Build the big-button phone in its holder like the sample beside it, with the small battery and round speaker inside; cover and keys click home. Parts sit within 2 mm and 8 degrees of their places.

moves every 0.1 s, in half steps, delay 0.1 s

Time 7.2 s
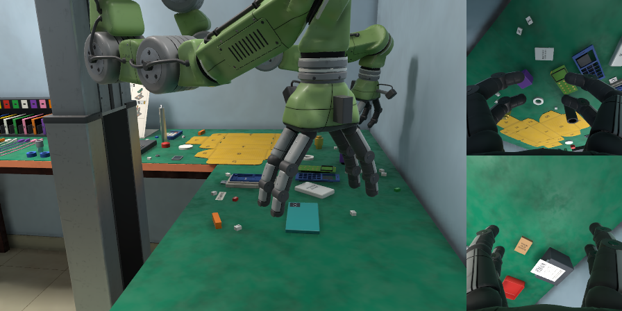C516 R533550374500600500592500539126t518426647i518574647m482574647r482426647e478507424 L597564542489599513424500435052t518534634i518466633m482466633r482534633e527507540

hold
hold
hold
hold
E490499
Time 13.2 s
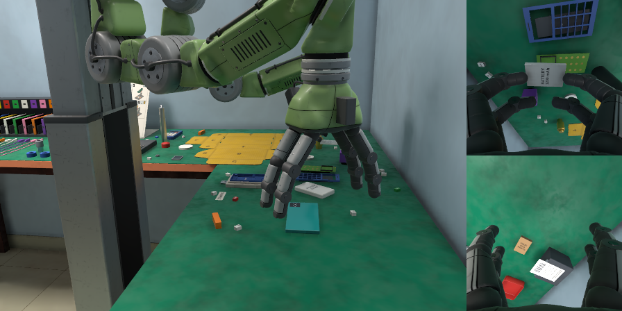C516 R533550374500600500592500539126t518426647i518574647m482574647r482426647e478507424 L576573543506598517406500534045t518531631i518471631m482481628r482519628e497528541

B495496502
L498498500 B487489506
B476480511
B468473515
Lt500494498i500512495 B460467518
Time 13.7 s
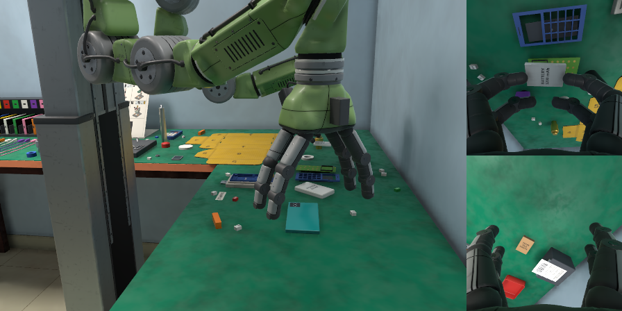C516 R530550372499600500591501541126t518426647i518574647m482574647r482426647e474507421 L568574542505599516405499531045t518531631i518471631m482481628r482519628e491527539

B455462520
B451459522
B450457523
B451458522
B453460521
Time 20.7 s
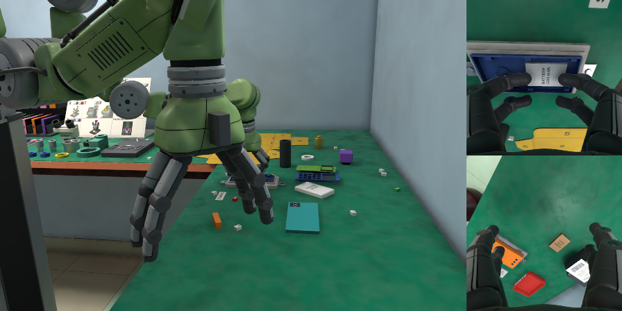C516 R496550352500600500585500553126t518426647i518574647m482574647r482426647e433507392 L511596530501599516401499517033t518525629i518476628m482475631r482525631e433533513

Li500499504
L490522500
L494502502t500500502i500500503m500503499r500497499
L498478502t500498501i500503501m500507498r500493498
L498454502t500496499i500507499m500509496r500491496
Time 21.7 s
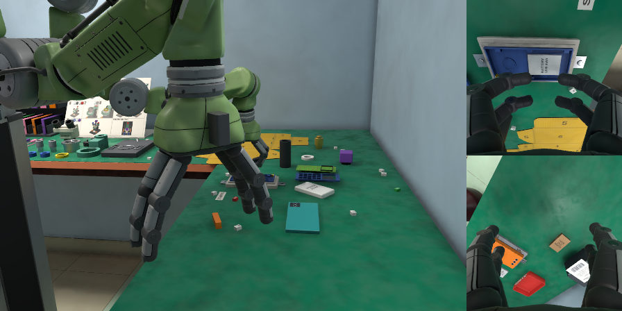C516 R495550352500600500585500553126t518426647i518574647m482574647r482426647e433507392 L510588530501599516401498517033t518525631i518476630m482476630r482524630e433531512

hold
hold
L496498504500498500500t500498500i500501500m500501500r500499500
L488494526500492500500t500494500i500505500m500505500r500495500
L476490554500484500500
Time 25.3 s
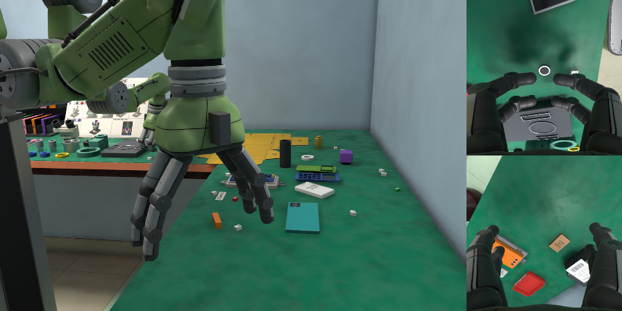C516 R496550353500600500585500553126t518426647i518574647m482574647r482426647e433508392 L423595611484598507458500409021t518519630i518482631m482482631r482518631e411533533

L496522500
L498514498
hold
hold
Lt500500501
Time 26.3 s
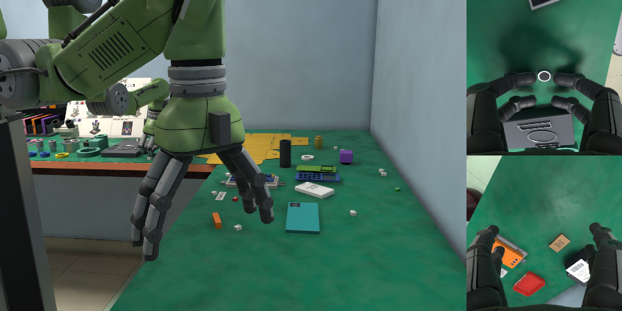C516 R496550353500600500585500553126t518426647i518574647m482574647r482426647e433508392 L423599611484598508458500409021t518518631i518482631m482482631r482518631e411535533

hold
L498502500
hold
Lt500495500i500505500m500505500r500495500
hold
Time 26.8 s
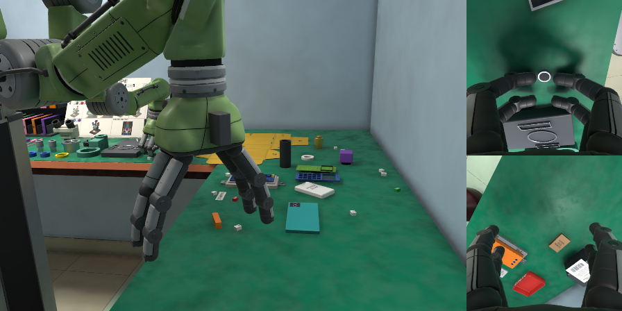C516 R496550352500600500585500553126t518426647i518574647m482574647r482426647e433508392 L423599611484598508458500409020t518518631i518482631m482482631r482518631e411534533

Lt500495500i500505500m500505500r500495500
Lt500497500i500504500m500504500r500496500
Lt500500499i500503499m500502499r500498499
Lt500499497i500506496m500504497r500496497
L498496500
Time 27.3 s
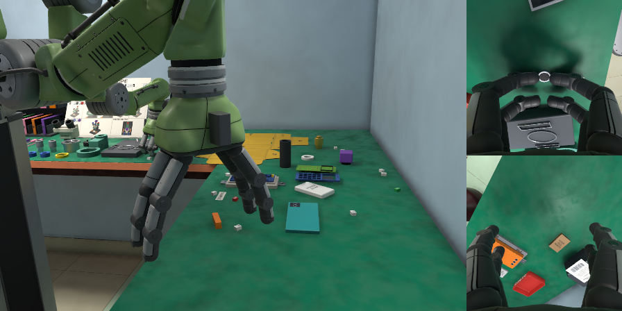C516 R496550352500600500585500553126t518426647i518574647m482574647r482426647e433508392 L423599611484598508458500409012t518514631i518486631m482488630r482512630e411535533

L498488500t500496498i500506497m500504498r500496498
L510474500500504500500
L530460498500508500500
L562452494500514500500i500506498
L596454489500522500500
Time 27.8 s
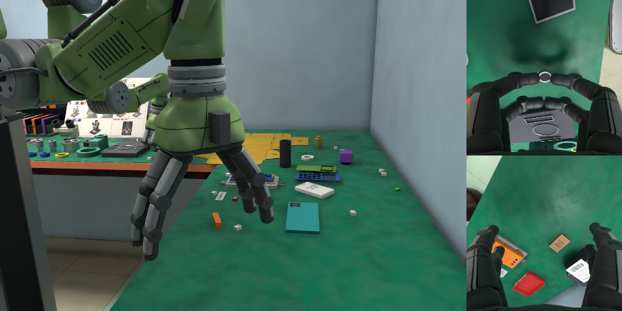C516 R496550353500600500585500553126t518426647i518574647m482574647r482426647e433508392 L427593611484598509454500411012t518515630i518486630m482492628r482508628e412533533

L618462483498530500500
L624470475498532498500
L624478469500532498500
L622482461500534498500
L618484451498536498500
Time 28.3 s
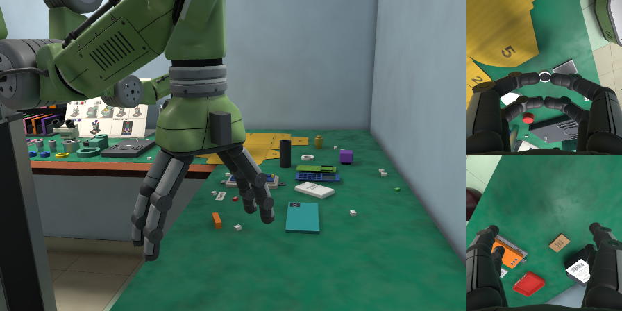C516 R496550353500600500585500553126t518426647i518574647m482574647r482426647e433508392 L459585605486598512432500427012t518514631i518486631m482492628r482508628e421529535

L616486443498536498500
L611490435500536498500
L607492427500538498500
L601494419500538498500
L593496411498538500500
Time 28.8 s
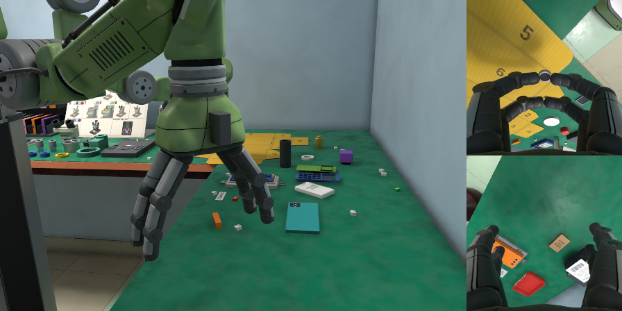C516 R496550353500600500585500553126t518426647i518574647m482574647r482426647e433508392 L489582588492598516411500454012t518514631i518486631m482492628r482508628e432526532

L585500403498536500500
L579500397498536498500
L571504391500536498500
L563506387500536498500
L555508384498534498500
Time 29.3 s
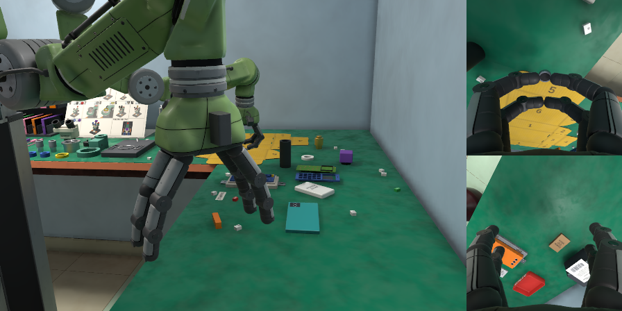C516 R496550352500600500585500553126t518426647i518574647m482574647r482426647e433508392 L511583562497598518401499485012t518514631i518486631m482492628r482508628e440525524

L549510382498534498500
L539516388498530500500
L531520400498526500500
L521522422498520500500
L514524446498512498500
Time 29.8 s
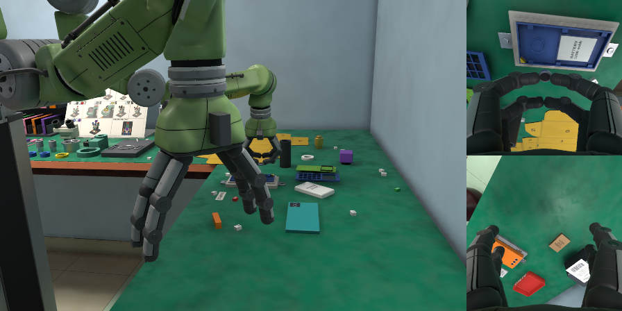C516 R496550352500600500585500553126t518426647i518574647m482574647r482426647e433508392 L523587533501598518401499513012t518514631i518486631m482492628r482508628e445525515

L506520470498506498500
L500510490
hold
hold
hold
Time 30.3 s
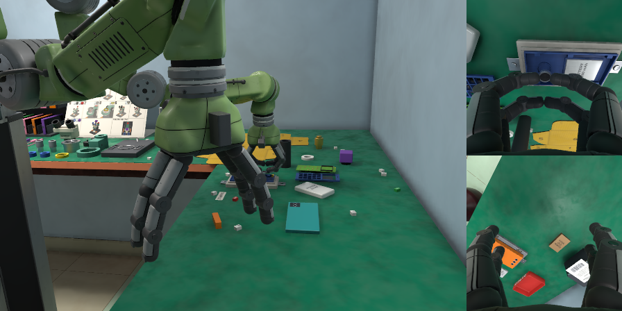C516 R496550352500600500585500553126t518426647i518574647m482574647r482426647e433508392 L524590527503598517401500517012t518514631i518486631m482492628r482508628e445526512

hold
hold
L498498502
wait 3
L498512500500502500500
L498524500
L498522500
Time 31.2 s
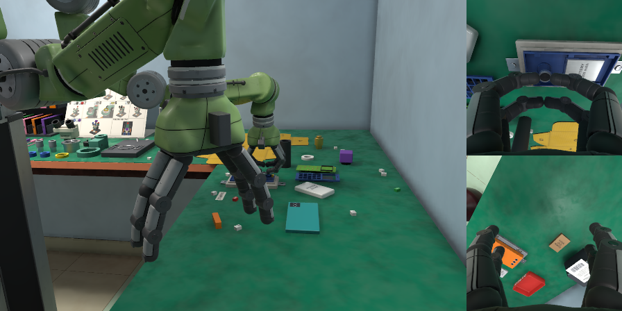C516 R496550352500600500585500553126t518426647i518574647m482574647r482426647e433508392 L524592527503599517402500517012t518514631i518486631m482492628r482508628e445526512

L500512502
L498508502
L498506500
L498504500
hold
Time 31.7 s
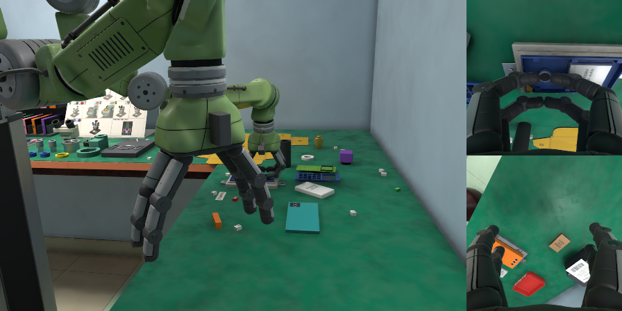C516 R496550352500600500585500553126t518426647i518574647m482574647r482426647e433508392 L525595527503598517402500518012t518514631i518487631m482492628r482508628e446527512

hold
Lt500498499i500503498
Lt500500501i500501500
Lt500501500i500499500m500499500r500501500
Lt500502500i500498500m500498500r500502500
Lt500503500i500497500m500497500r500503500
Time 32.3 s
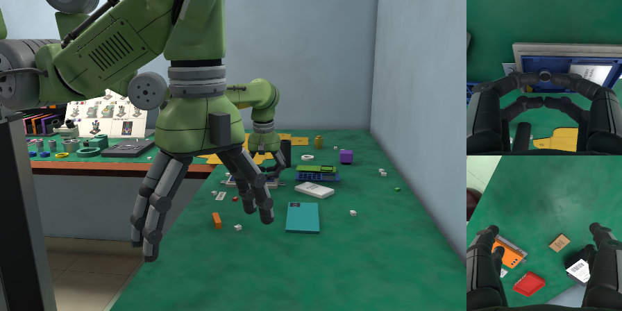C516 R496550352500600500585500553126t518426647i518574647m482574647r482426647e433508392 L525595527503599517402500518012t518515631i518486631m482492628r482508628e446527512

Lt500503500i500496501m500497500r500503500
Lt500501500i500496501
Li500496501
L498494500i500496501
L498486500i500496502
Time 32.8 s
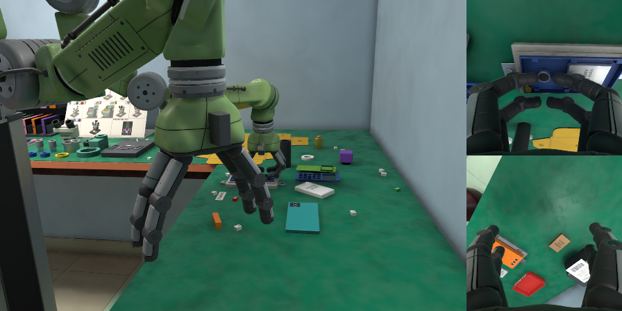C516 R496550352500600500585500553126t518426647i518574647m482574647r482426647e433508392 L524595527503599517402500518017t518518631i518484630m482489628r482511628e445527512

L500470500i500499501m500498501r500502501
L500454502i500501500m500496502r500504502
L498454502t500499500i500502499m500496502r500504502
hold
L498494500m500498501r500502501
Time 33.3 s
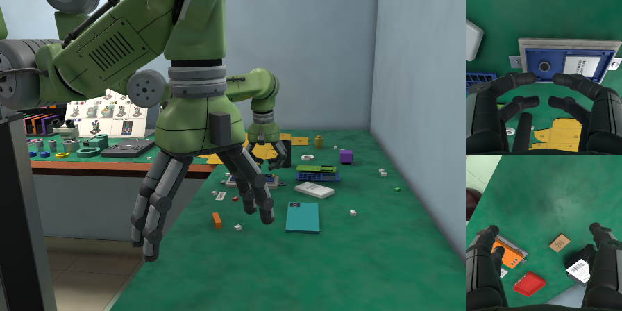C516 R496550352500600500585500553126t518426647i518574647m482574647r482426647e433508392 L524588527503598517402500518019t518517631i518482631m482486629r482514629e445525512

hold
hold
hold
L508492476494502500500t500503500i500498500m500497501r500503501
L520486448490506502500t500508500i500492500m500491501r500509501
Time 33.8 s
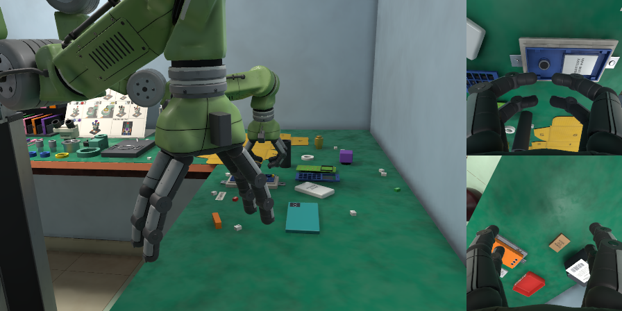C516 R496550352500600500585500553126t518426647i518574647m482574647r482426647e433508392 L525587527503599517402500518018t518517631i518483631m482484630r482516630e445525512

L531480424488508502500t500511500i500489500m500489500r500511500
L537478410486510504500m500491500r500509500
L537476412484510504500
L531480424486508502500
L524484442488506502500
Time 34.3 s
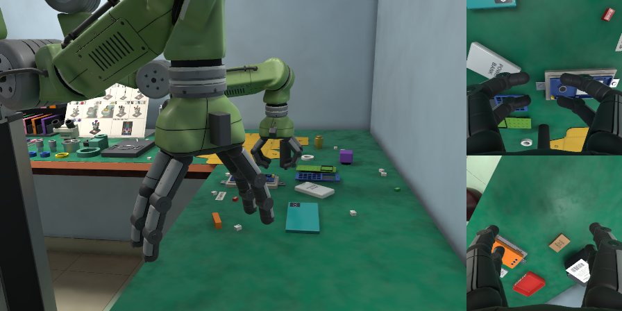C516 R496550352500600500585500553126t518426647i518574647m482574647r482426647e433508392 L533582508501600506403499525040t518528631i518472631m482473631r482527631e455518507

L516488460492504502500
L506494480
hold
hold
L498498502
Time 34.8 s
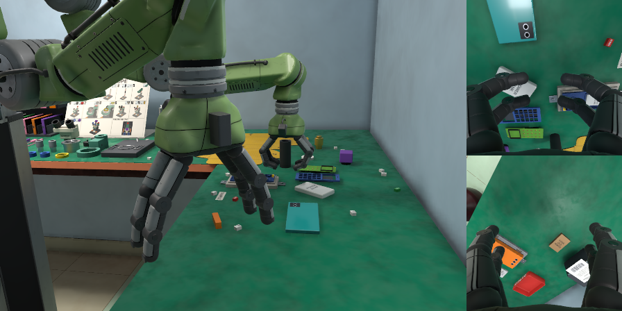C516 R496550352500600500585500553126t518426647i518574647m482574647r482426647e433508392 L537580498499600501404499528041t518528631i518472631m482472631r482528631e460515505

hold
B504505500
B512514500
L500500504498500500500 B521525501
B529535501
B535542502
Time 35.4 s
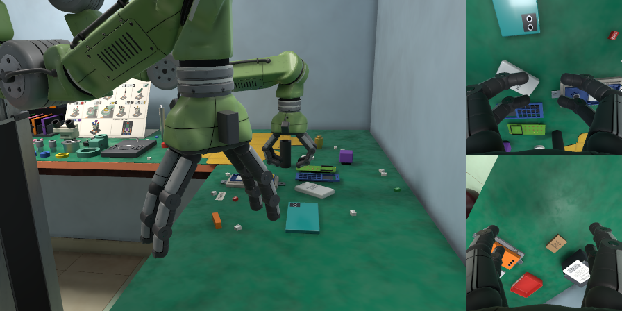C516 R499550356500600501584499553126t518426647i518574647m482574647r482426647e438508398 L540579502500600501404500528041t518528631i518472631m482472631r482528631e465514510

B539547502
B541550502
B541550501
B539547501
B535543501
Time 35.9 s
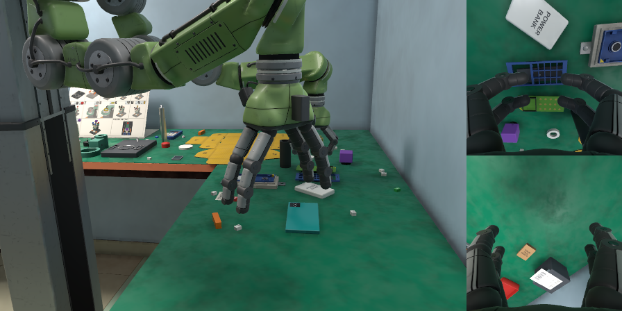C516 R522550383500600500584500554126t518426647i518574647m482574647r482426647e458508422 L562580529499600500404500527041t518528631i518472631m482472631r482528631e484515535

B530536501
B523528501
B515518501
B507509501
hold
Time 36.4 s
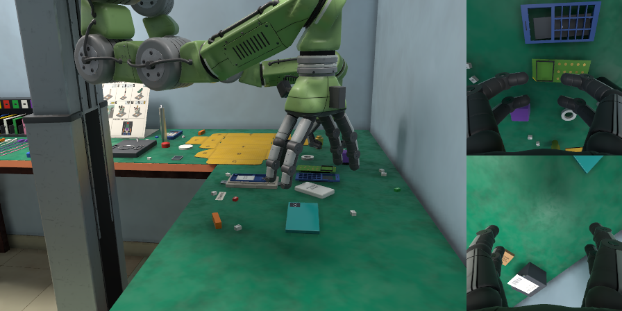C516 R537550402500600500584501554126t518426647i518574647m482574647r482426647e473508440 L576581548499600499404499527041t518528631i518472631m482472631r482528631e498515553

hold
hold
hold
hold
hold
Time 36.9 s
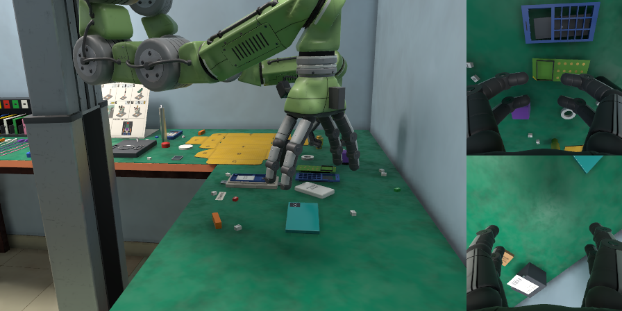C516 R536550401500600500584500554126t518426647i518574647m482574647r482426647e473508441 L576580547500600500404500527041t518528631i518472631m482472631r482528631e499515553

hold
hold
hold
hold
L498520502
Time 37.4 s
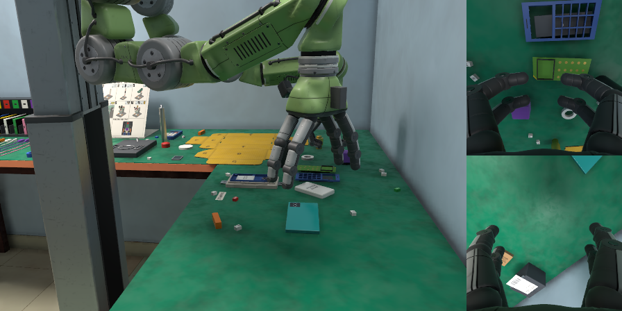C516 R537550401500600500584500554126t518426647i518574647m482574647r482426647e473508441 L576580547500600500404500526041t518528631i518472631m482472631r482528631e499515554

L496542502
L492558504
L494556502500502498500
L494546502
L496534500
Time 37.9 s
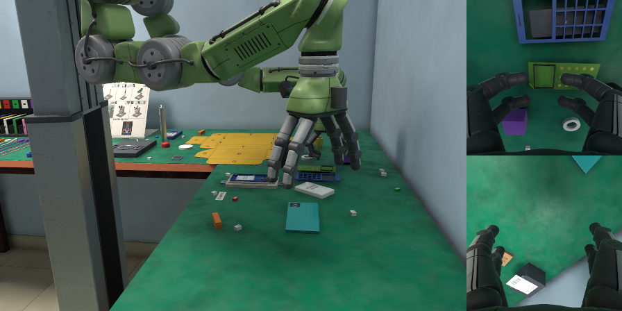C516 R537550401500600500584500554126t518426647i518574647m482574647r482426647e473508441 L575591548499600500404499527041t518528631i518472631m482472631r482528631e499518554

L496528502
L498522502
L498512502
hold
hold
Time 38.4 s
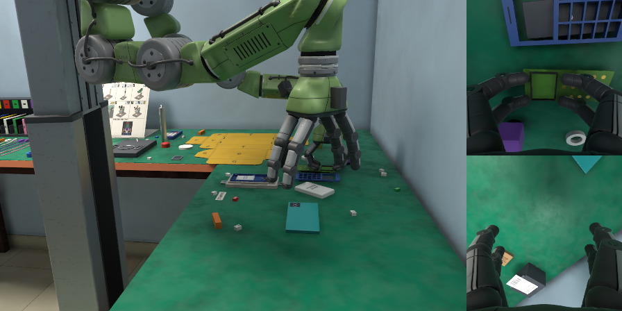C516 R537550401500600500584500554126t518426647i518574647m482574647r482426647e473508441 L575598548500600500404500527041t518528631i518472631m482472631r482528631e499519554

hold
Lt500493500i500505500m500505500r500495500
hold
Li500505500m500505500r500495500
Lt500503500i500501500m500501500r500495500
Lt500502499i500503499m500502499r500498499
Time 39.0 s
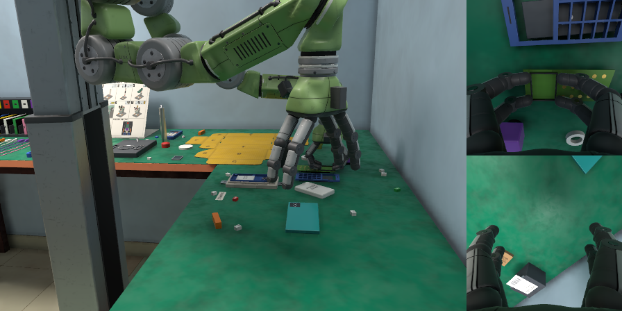C516 R537550401500600500584500554126t518426647i518574647m482574647r482426647e473508441 L575598548500600500404500527032t518523631i518475631m482476631r482523631e499520554

Lt500499498i500506497m500506497r500495497
L498496500
L498488500i500505498
L490474492m500505498
L478458476500498500500
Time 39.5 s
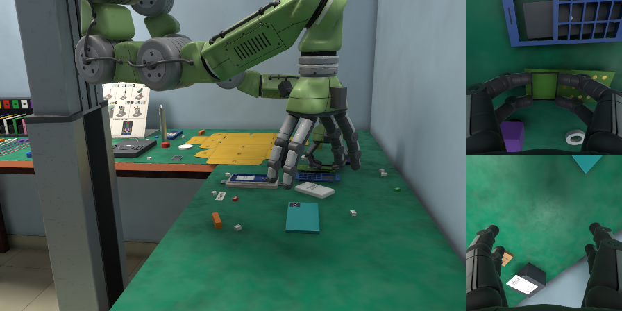C516 R537550401500600500584500554126t518426647i518574647m482574647r482426647e473508441 L575597548500600500404500527032t518524630i518477630m482477630r482524631e499519553

L456452454500496500500
L428458432500494500500
L406470424500494500500
L394480428500494500500
L384490440500494502500
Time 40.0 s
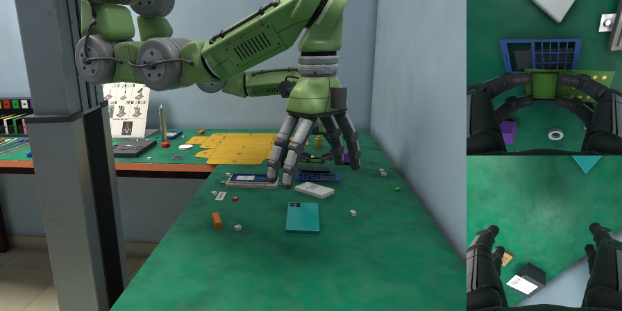C516 R537550401500600500584500554126t518426647i518574647m482574647r482426647e473508441 L561587534501600500403501524032t518524630i518477630m482477630r482524631e485522549

L376500456500494504500e404522506
L380508470498494502500
L392514484498494502500
L414518492
L440524498500496502500
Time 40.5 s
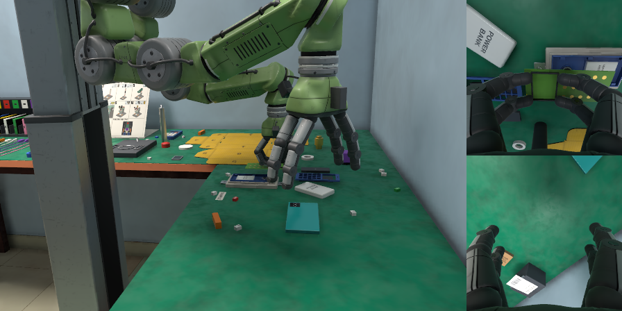C516 R537550401500600500584500554126t518426647i518574647m482574647r482426647e474508441 L532587523502600500402502519032t518524630i518477630m482477630r482524631e459527552

L466522502
L486510502
hold
L498500502
hold
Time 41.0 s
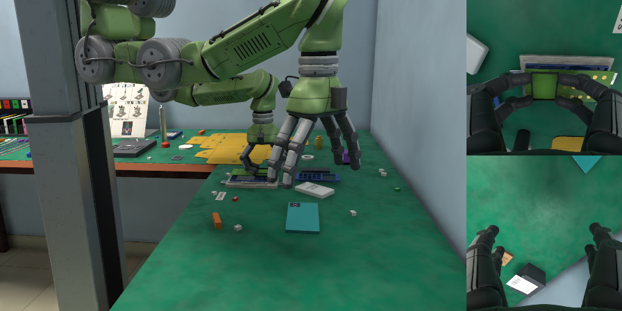C516 R537550401500600500584500554126t518426647i518574647m482574647r482426647e474508441 L523591523501600500401501517032t518524630i518477630m482477630r482524631e452528554

L498504502498500502500
L498512502
L498516502500500502500
L498514502
L500510502
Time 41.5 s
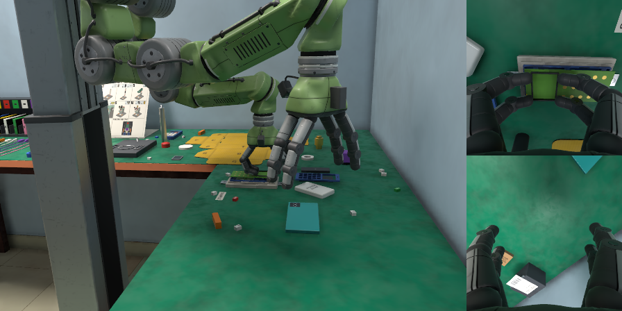C516 R537550401500600500584500554126t518426647i518574647m482574647r482426647e474508441 L523593523499600500401499517032t518524630i518477630m482477630r482524631e453529554

L498512502
L498510502
hold
hold
hold
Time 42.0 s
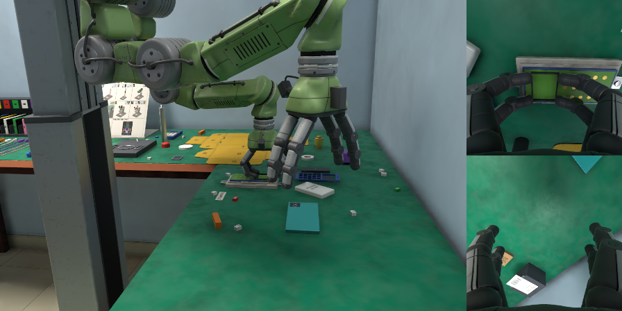C516 R537550401500600500584500554126t518426647i518574647m482574647r482426647e474508441 L523595523499600500401499517032t518525630i518477630m482477630r482524630e453529554

Lt500498499i500503499m500503499r500496499
Lt500499500i500501500m500501500r500498500
Lt500501500i500499500m500499500r500501500
Lt500502500
Lt500503500i500497500m500498500r500503500
Lt500502500m500498500
hold
Lm500498500
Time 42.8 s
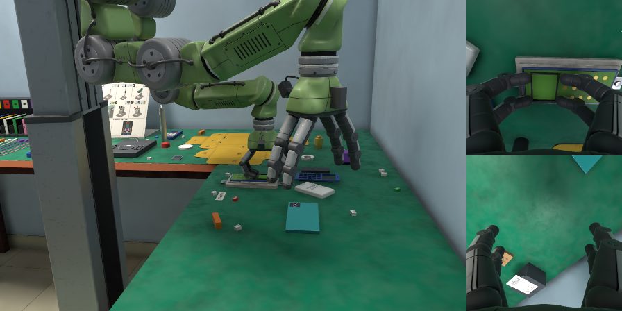C516 R537550401500600500584500554126t518426647i518574647m482574647r482426647e474508441 L523595523499600500401499517037t518527630i518474630m482475630r482526630e453530554

L498498500m500498501
L498488500
L498476502
L498458502
L498450500
L500464500i500499501
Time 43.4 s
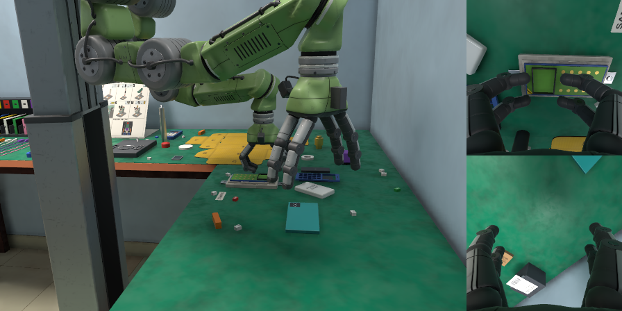C516 R537550401500600500584500554126t518426647i518574647m482574647r482426647e474508441 L523589523500600500401500517038t518528630i518474630m482473630r482527630e453528554

hold
hold
L498500502
L500496504
L508476518500494500500
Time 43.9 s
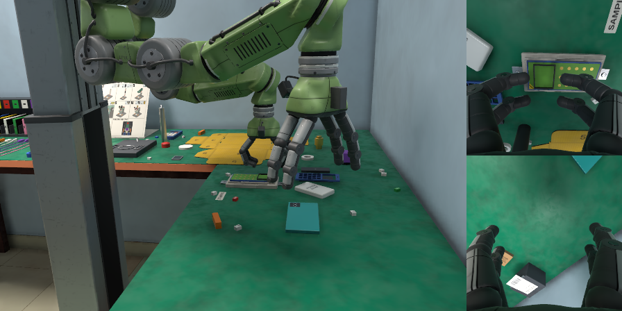C516 R537550401500600500584500554126t518426647i518574647m482574647r482426647e474508441 L523586523499600500401499517038t518528630i518473631m482473630r482527630e453526554

L520456538500488500500
L534446568498482500500
L544450596500474500500
L544458614500470500500
L538468620502468500500e526490516
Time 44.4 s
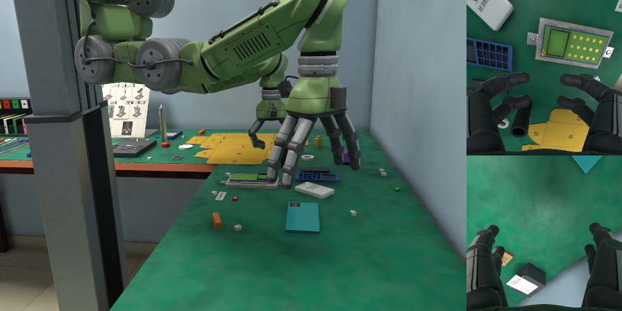C516 R537550401500600500584500554126t518426647i518574647m482574647r482426647e474508441 L531575539499600499400499501038t518528630i518473631m482473630r482527630e456522555

L528476624502466500500e522496518
L516484628502466498500e518498522
L504494630502466498500e512500524
Re502498500 L494508628502468500500e508506524
L486522612502472500500
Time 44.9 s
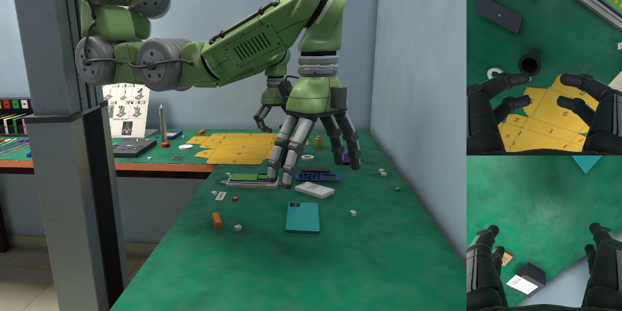C516 R537550401500600500584500554126t518426647i518574647m482574647r482426647e474508441 L536571572500600498404499471038t518528630i518473631m482473630r482527630e461521560

L484534590502478500500
L488540556504486500500
L492538530504492500500
L496524510
L498508502
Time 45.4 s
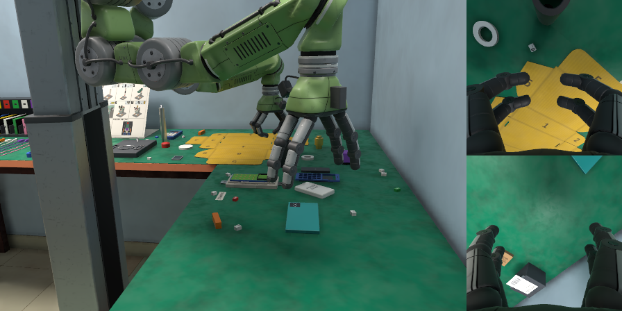C516 R537550402500600500584500554126t518426647i518574647m482574647r482426647e474508441 L534580589499600499410499457038t518528630i518473631m482473630r482527630e462524564

hold
L498500500500500498500
hold
hold
L498498500 B500500501
